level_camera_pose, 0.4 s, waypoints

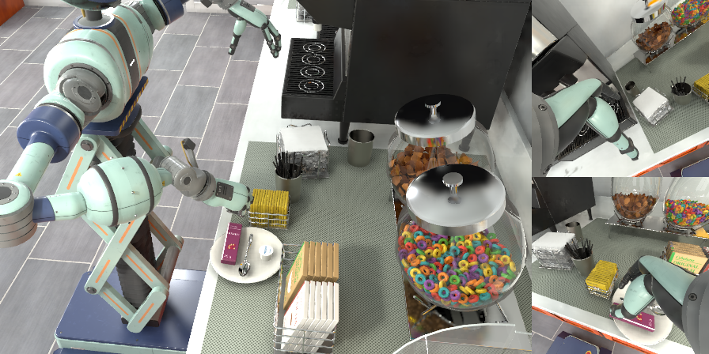R -78 832 912, -3 87 49, 99 9 -10, 23, tips 15 20 124, 16 72 125, 6 44 73, -10 40 66. L -34 628 1283, 1 100 0, -99 1 11, 96, tips 15 12 123, 21 -106 124, 4 -106 125, -13 -107 122. Camera 947, 0 64 77, 100 0 0
R481708478497587549599509490023t500500500i500500500m500500500r500500500 L492657571501600500401501511096t500500500i500500500m500500500r500500500

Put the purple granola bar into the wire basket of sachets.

R481709479498587550599508489029t500496501i500505500m500500501r500500501
